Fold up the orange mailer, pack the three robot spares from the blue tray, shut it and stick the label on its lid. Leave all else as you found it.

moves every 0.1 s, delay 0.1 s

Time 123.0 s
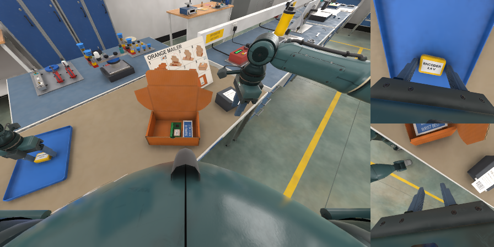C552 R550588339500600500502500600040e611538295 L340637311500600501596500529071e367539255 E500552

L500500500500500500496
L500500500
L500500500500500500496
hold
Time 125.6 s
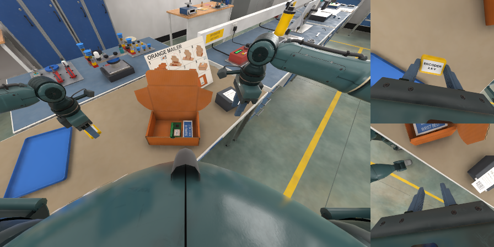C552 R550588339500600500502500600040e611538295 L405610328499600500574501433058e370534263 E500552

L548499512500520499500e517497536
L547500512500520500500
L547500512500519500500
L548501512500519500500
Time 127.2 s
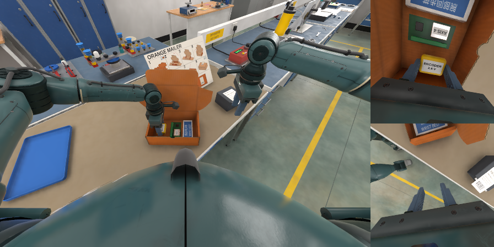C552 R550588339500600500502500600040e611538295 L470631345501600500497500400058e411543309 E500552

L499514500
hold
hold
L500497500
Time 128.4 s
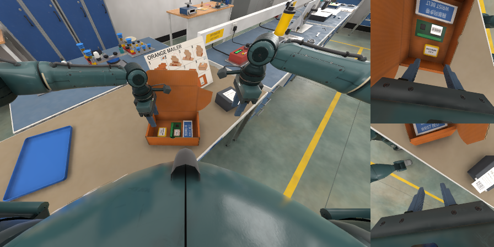C552 R550589339500600500502500600040e611539295 L465607344511599499499500400060e401534304 E500552

R488492513499500500500 L469471517499500485500
R476484525 L468474521498499485496
R469479532498499500500 L467477523498499485500
R469478533498499500500 L467477522499499485496
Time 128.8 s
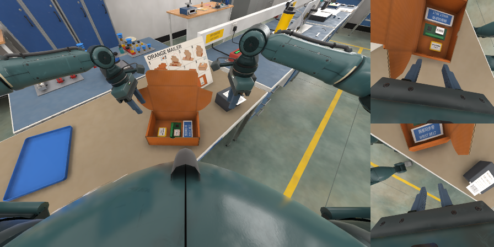C552 R544584346500600499502501600030e605537300 L452595351533595497499497400052e389533294 E500552

R470480533498499500500 L468477523499499485500
R472484534499499500500 L472480525499499485496
R476495538499499500500 L484492533499499485500e512507512
R482505539499499500500 L497503537499499485496e523510522
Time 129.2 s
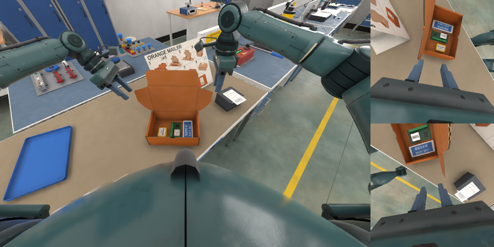C552 R532576360500600495501505600030e587533310 L440587361553585497500496400044e386536291 E500552

R491508526 L503506526499500491500
L501502510500500497496
hold
L500500499500499500496
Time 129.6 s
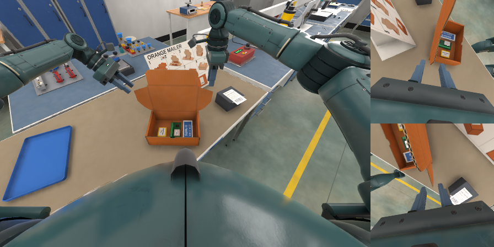C552 R528578368500600494500506600030e575532314 L440588369562578496500495400036e393538298 E500552

R500501501
L500501501500500500500
R501508500500501501497 L503504499501500500497
R501521498501502501500 L510512497
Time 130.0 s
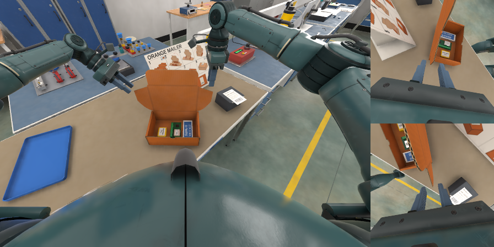C552 R528578369500600495500505600028e575532314 L440588369562578496500495400029e393538298 E500552

R502533497502503500497e509514498 L515520496502500501497
R502536496502503500500e510515497 L517522496502500501500
R501528497502502500497e508511497 L512517496502500500497
R500515498e503507499 L506509497501500500500
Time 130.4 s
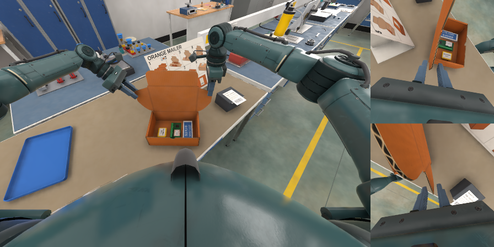C552 R529592367500600497504503600021e579538313 L446596368561579498500497400023e392541297 E500552

R500502500500500500497 L501501500501500500497
hold
R500500500500500500497 L500501500500500500497
hold
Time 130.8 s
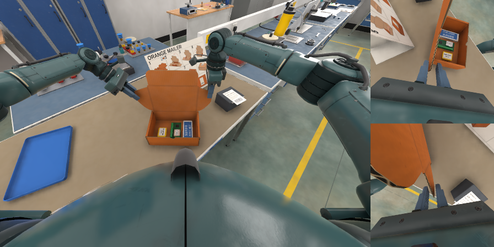C552 R529594367500600497504503600015e579540313 L447597368561579499500498400017e392542297 E500552

R499500500500500500497 L500500500500500500497
hold
R500500500500500500497 L500499500500500500497
hold
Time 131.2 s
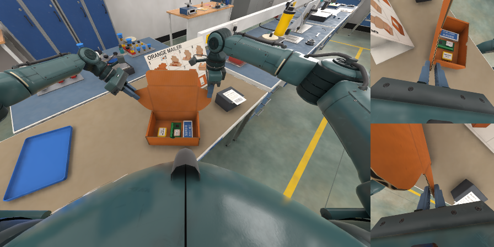C552 R529594367500600498504502600008e579540313 L447598368561579499500498400011e392542297 E500552

R501500500500500500497 L500500500500500500497
hold
R500500500 L500500500500500500497
hold
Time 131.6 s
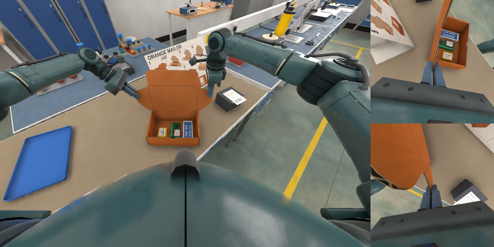C552 R529594367500600498504502600003e579540313 L447597368561579499500498400003e392542297 E500552

hold
hold
R500500498501504500500 L500500498500496500500
R500500494501511500500 L501500494501488500507
R499500490502517500500 L501500490502483500500
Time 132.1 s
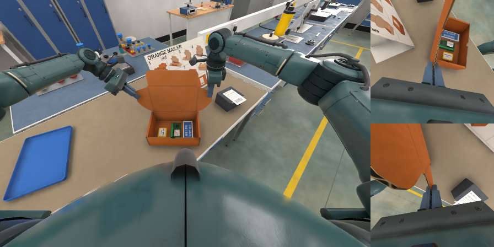C552 R529594366500600499508501600003e580540312 L447597367561579502505499400002e391542296 E500552

R498500489502519500500 L501500489502481500500
R498500490502520500500 L502501490502481500500
R497500490502520501500 L503501490502481499500
R497501490502519501500 L503501490502482499500
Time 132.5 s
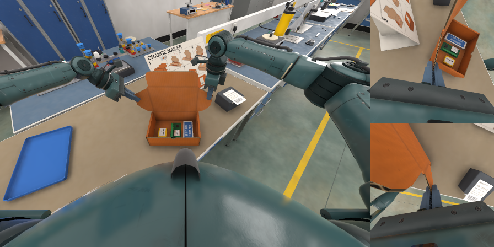C552 R528594362500600502535498594003e584541311 L448597363558579521531502405003e382541287 E500552

R496501490501519501500 L503502490502481499500
R496501491501519501500 L504502491501481499500e491492487
R495501491502519501500 L504503491501481498500e494491491
R495501492502519501500 L505503491501481498500
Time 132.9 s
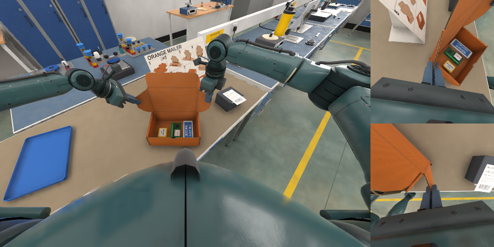C552 R527594358499600506559495581003e587542310 L449598359551577539556505417003e377538280 E500552

R494501492501520501500e502500499 L505503491501481498500
R494501493501520502500e501498500 L506504492501482498500
R494502493501519502500 L506504492501482498500
R494501493502519502500 L506504493501481498500
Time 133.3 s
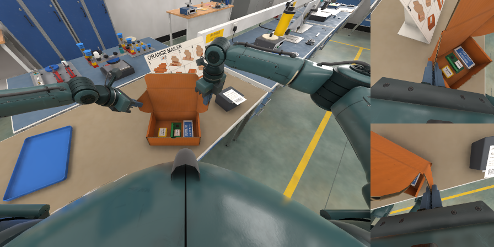C552 R524594355499600510579494561003e588542310 L451598356540574554576507435003e376536277 E500552

R493502493502519502500 L506505494501481498500
R493502494501520502500 L506505494501481497500
R492502495501519502500 L507505495501481497500
R492501495501519503500 L507505496501481497500
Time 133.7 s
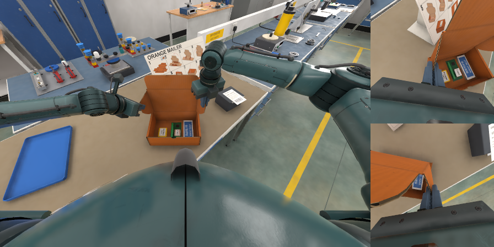C552 R521595352500599513593495537003e587543310 L454598353526571566591506458003e377541278 E500552

R492501496502519503500 L507505497501480497500
R492501497502519503500 L507505497501480497500
R492501497502519503500 L507505498500481496500e518511520
R492501498502519504500 L507505498501481496500
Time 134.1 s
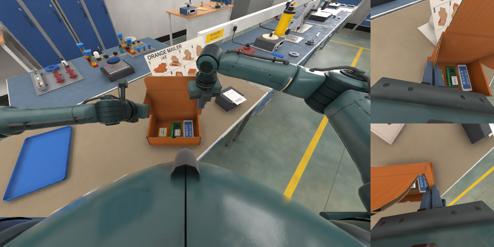C552 R518596351500599517599498511003e586544310 L458598351510567573599503484003e382547285 E500552

R492502498502520504500 L506505499501481496500
R494504496505515503500 L504508497504485497500
R497508492511507501500 L501511494510492498500
R500511489515501500500 L498515491514498499500
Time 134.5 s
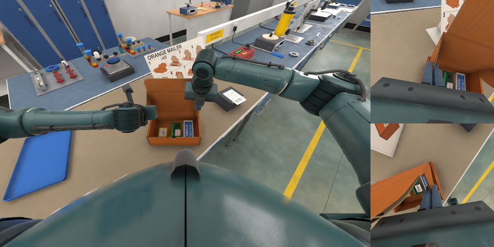C552 R515597349501597523599502488003e584546310 L461600350496562579600498506003e389552292 E500552

R501513488517499500500 L497516491515500499500
R501514488517499499500e509507495 L496516492515500500500e500518491
R501514489517499499500e505507496 L496517492515499500500e502518493
R501515491516499499500 L496517493515499500500e503519493
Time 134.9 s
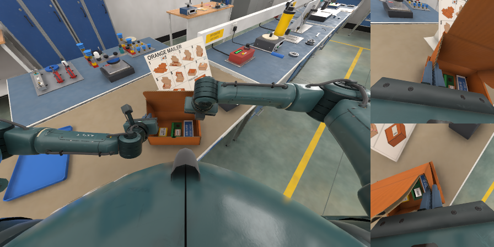C552 R515602344501588547599504491003e588550308 L461605346498541591600496503003e389560289 E500552

R501515491516499499500 L496518494515499500500e506521493
R501516492516500499500 L496518495516499501500e507520495
R501516494517500499500 L495518496516499501500
R500512496513500500500 L496515497512499500500
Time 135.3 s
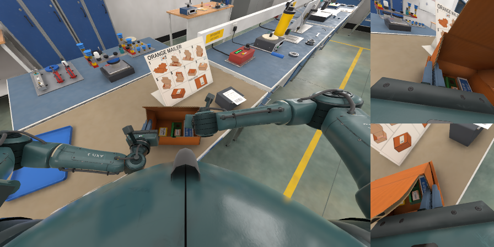C552 R515609340501574567600504493003e589555307 L460611342500517599600496501004e392568286 E500552

R500506498506500500500
L497504500500498500500
R501500500500500500500 L497503501
hold
hold
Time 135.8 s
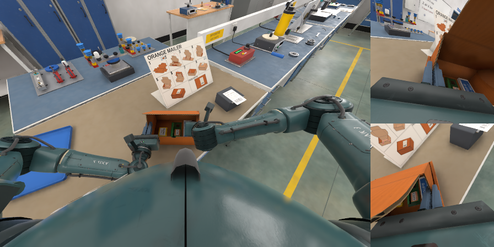C552 R515611339501568573600504495003e587559306 L460613342500508600600496500003e394572285 E500552

hold
R500500500500500501517 L497503501499498500490
hold
L498503501499499500500
hold
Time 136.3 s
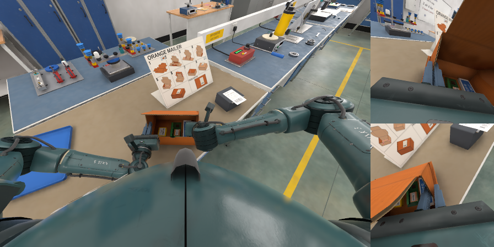C552 R515611339501568574600504495016e588559306 L460613342500508600600496501002e394573285 E500552

R501491492
R503475477
R506468472498497498500e507485502
R509475481496490495500
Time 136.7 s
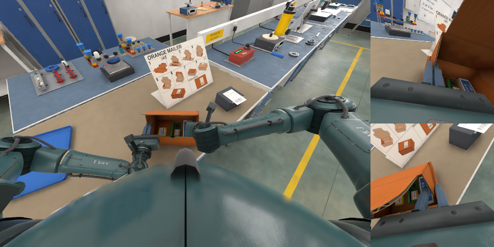C552 R516606335501568573600505495020e589558306 L460613342500508600600496500002e394573285 E500552

R513482493494485493500
R515484498493482492500
R514484500492482492500
R511483502492482492500
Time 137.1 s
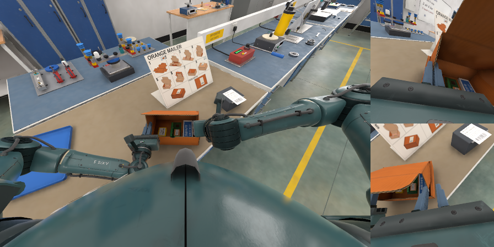C552 R521597330493574567599497513020e598548303 L460613342500508600600496500002e394573285 E500552

R507482504492483493500
R503481507493483493500e512473493
R499480508493482493500
R497479509493482492500
